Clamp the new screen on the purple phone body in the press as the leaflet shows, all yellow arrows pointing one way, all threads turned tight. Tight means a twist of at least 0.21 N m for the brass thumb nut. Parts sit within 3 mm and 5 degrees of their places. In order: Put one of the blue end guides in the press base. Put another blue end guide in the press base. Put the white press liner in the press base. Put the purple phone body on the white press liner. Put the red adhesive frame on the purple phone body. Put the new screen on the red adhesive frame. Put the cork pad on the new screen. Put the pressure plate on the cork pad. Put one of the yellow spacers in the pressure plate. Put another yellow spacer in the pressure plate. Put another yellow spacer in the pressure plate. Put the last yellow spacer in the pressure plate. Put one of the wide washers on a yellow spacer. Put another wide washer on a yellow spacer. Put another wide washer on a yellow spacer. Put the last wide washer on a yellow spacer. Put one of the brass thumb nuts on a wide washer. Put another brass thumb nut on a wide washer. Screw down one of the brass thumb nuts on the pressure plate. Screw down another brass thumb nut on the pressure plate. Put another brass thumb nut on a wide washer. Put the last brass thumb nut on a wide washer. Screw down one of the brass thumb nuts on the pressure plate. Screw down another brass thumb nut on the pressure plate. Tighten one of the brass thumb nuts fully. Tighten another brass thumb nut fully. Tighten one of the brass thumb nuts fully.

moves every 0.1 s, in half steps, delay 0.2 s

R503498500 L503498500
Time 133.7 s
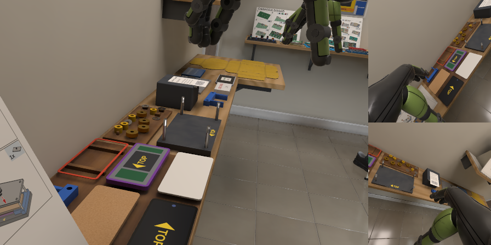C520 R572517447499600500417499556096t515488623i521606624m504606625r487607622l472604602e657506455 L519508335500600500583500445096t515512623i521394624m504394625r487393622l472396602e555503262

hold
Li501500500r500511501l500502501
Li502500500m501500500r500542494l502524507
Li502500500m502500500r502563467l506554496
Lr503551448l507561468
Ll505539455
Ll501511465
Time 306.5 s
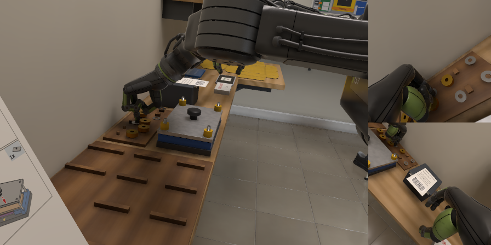C520 R538551517499600500400499494043t515518625i524575626m506576625r490540566l478539560e633515542 L476575448493600501598507481000t521456581i517452624m506457574r490460566l477462560e516508369

L510500507
L511500505
L514498505
L516500504i499497501
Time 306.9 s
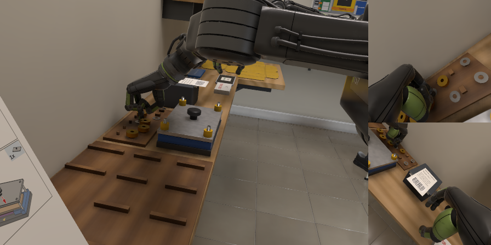C520 R538551517499600500400499493043t515518625i524575626m506576625r490540566l478539560e633515542 L478575450493600501598507481000t521456580i518454624m506457574r490460566l477462560e517508371

L513500504
Li499497501
hold
L503500497i500498501
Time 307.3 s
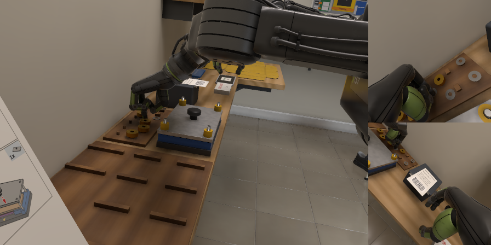C520 R538551517499600500400499493043t515518625i524575626m506576625r490540566l478539560e633515542 L480575451493600501598507481000t521456581i517452624m506457574r490460566l477462560e517508372

hold
L501494499
L501482499
L500466497
L501458496i500502500
L503460497
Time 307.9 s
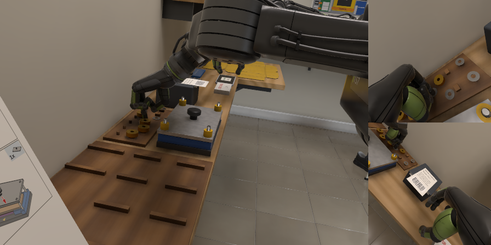C520 R537551517499600500400499494043t515518625i524575626m506576625r490540566l478539560e633515542 L480573452493600501598507481000t521456581i517450625m506457574r490460566l477462560e517508372

L501476499
L501490499
hold
hold
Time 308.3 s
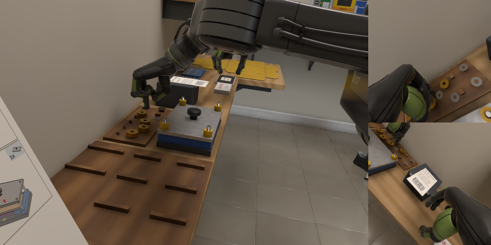C520 R538551517499600500400499493043t515518625i524575626m506576625r490540566l478539560e633515542 L480566452493600501598507481000t521456581i517453624m506457574r490460566l477462560e517504371

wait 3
L500496497
hold
hold
L503496497500502500500
L513490496499506496500
L521484493498510493500
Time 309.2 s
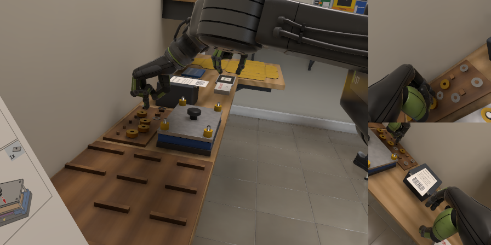C520 R538551517499600500400499493043t515518625i524575626m506576625r490540566l478539560e633515542 L480566451493600501598507481000t521456581i517453624m506457574r490460566l477462560e517504371

L525480491497512492500
L524480493497510492500e501482490
L515486496500506494500
L506494497500502497500
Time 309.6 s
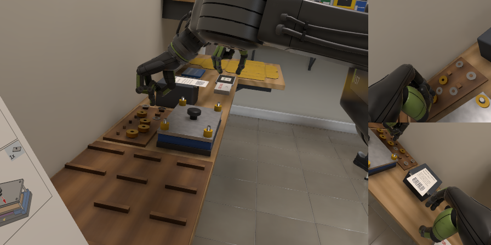C520 R538551517499600500400499493043t515518625i524575626m506576625r490540566l478539560e633515542 L485563450498600500596501473000t521456581i517453624m506457574r490460566l477462560e517502368

hold
hold
L501498499t500500502i499496501
Lt499502517i498487503
Lt497519538i497465504
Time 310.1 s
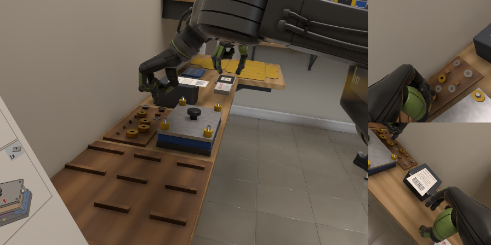C520 R538551517499600500400499494043t515518625i524575626m506576625r490540566l478539560e633516542 L486562450500600499596499472000t521456581i517453624m506457574r490460566l477462560e517501368

Lt494542540i497453501l501500500
Lt496552525i500456498
Lt498539506l501499500
Lt500518499i501486497
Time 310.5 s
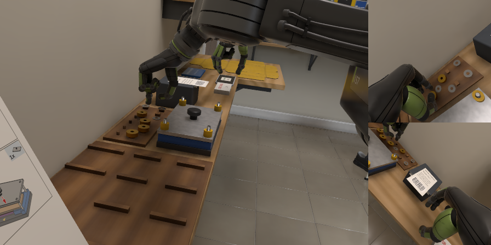C520 R538551517499600500400499493043t515518625i524575626m506576625r490540566l478539560e633516542 L486562450500600499596499472016t518472617i515426629m506457574r490460566l478462560e517501368

Lt500506498i500492497
hold
hold
hold
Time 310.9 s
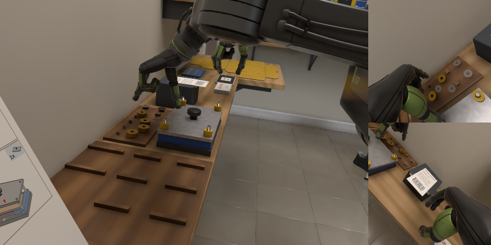C520 R538551517499600500400499493043t515518625i524575626m506576625r490540566l478539560e633516542 L486562450500600499596499472068t516510624i516398625m506457574r490460566l478461560e517501368

Li500496499
hold
hold
hold
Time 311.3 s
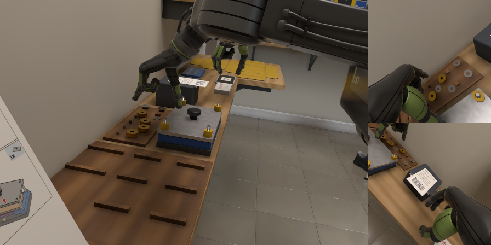C520 R538551517499600500400499494043t515518625i524575626m506576625r490540566l478539560e633516542 L486562450500600499596499472071t515512623i515396624m506457574r490460566l478461560e517501368

L499490499t500486502i500507502
L496486499t500483500i500511502
L492496500t500484497i500514501
L489512500t500489490i500512495
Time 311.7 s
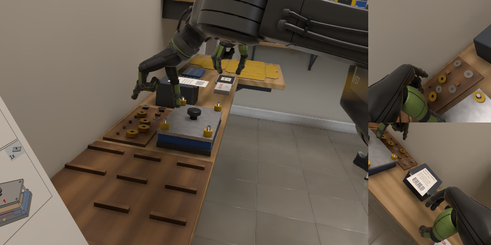C520 R538551517499600500400499494043t515518625i524575626m506576625r490540566l478539560e633516542 L485561450500600499596500472063t515505624i515398625m506457574r490460566l478461560e517501368

L486518500t500489484i499510490
L486518500t500490486i500512483
L487518502t501488492i501510487
L487518502t501490497i502510492
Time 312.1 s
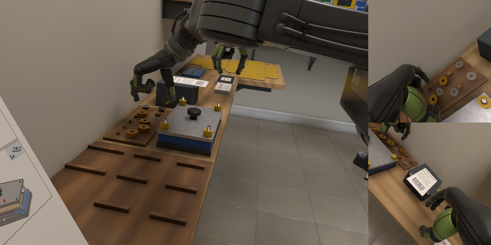C520 R537551517499600500400499494043t515518625i524575626m506576625r490540566l478539560e633516542 L482564451501600499596499472033t516485609i515418615m506457574r490460566l478461560e517503369

L487518502t500496499i500501498
L489520500t500499499i500502499m500500499r500500499l501500499
L493522499i500505500m501500500r500499500l501500500
L497520497t501499500i501505500r500499500
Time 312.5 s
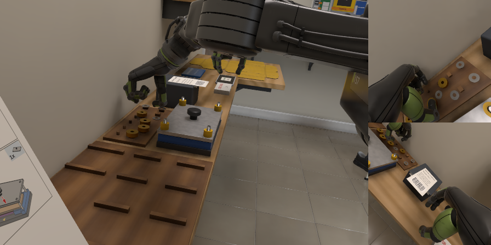C520 R538551517499600500400499493043t515518625i524575626m506576625r490540566l478539560e633516542 L479568452501600499596499472021t516477606i516425608m506457574r490460566l478461560e517505370

L501512499t500498500i500504500r500500501
Lr500500499
L501498499i500501500m499500500r500501500
Li500502500r500500499l500500499
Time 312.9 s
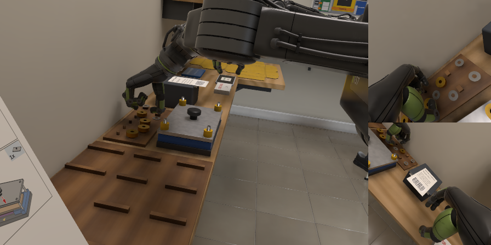C520 R538551517499600500400499493043t515518625i524575626m506576625r490540566l478539560e633516542 L479572452500600499596499472018t517476606i517430607m507457574r490460566l479461560e517508371

L501500499t500501500i500501500r500500501l500501500
L501516499t501500500i500499500
L500534497i500499500e500516508
L500534497t500499500e501514504
L501524499r500500499l500499500e501510504
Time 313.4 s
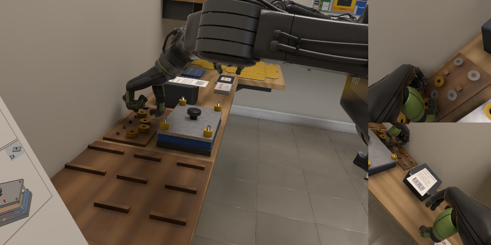C520 R538551517499600500400499494043t515518625i524575626m506576625r490540566l478539560e633516542 L479575452501600499596499472017t517476606i517431607m506457574r490460567l479461560e517509371

L503512497
hold
Li500500501
Lt500495500i500504501
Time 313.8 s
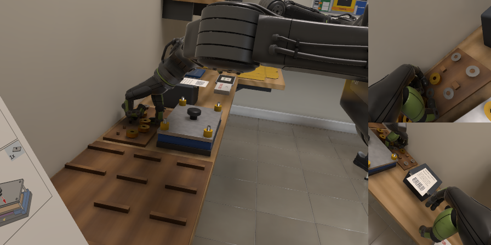C520 R538551517499600500400499494043t515518625i524575626m506576625r490540566l478539560e633516542 L478579452500600500596500472016t517475606i517431607m506457574r490460566l479461560e517511372

hold
Lt501496500i501504500
Li501504500
Li500504500
Lt500499500i500504501
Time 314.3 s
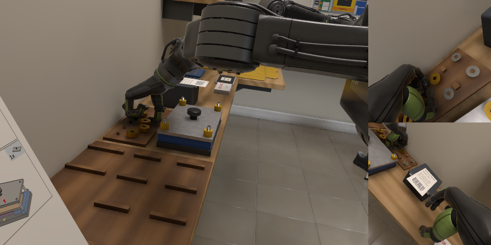C520 R538551517499600500400499494043t515518625i524575626m506576625r490540566l478539560e633516542 L478579452500600500596500472010t517471606i518434607m506457574r490460566l479461560e517511372

Lt500498500i500504501
Lt500497500i500504501
Lt500501500i500501500
Lt500498498i500503498m500500498r500500499l500500498
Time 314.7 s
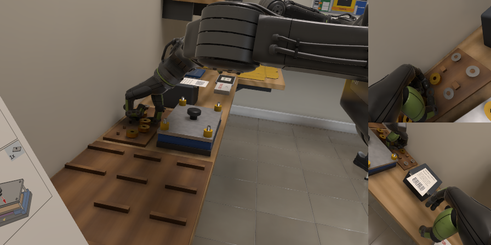C520 R538551517499600500400499493043t515518625i524575626m506576625r490540566l478539560e633516542 L478579452500600500596500472007t517469606i518438608m506457574r490460566l479461560e517511372

Lt501497498i501503498m500500497r500500497
Lt501496499i501503499m500500497l501500497
Lm500500497r500500497
Li500504499m500500497r500500497l501499498
Lm500500497r500500497l500500498
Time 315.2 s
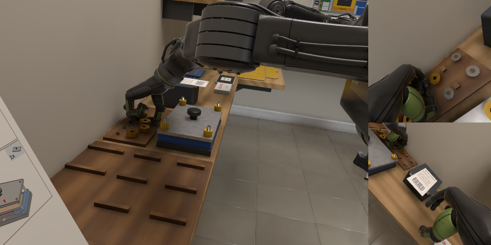C520 R538551517499600500400499494043t515518625i524575626m506576625r490540566l478539560e633516542 L478579452500600500596500472007t518469606i518438607m506457571r490460563l479461557e517511372

hold
L503494497m500500497r500499497l500500498
L503488497
L501476499
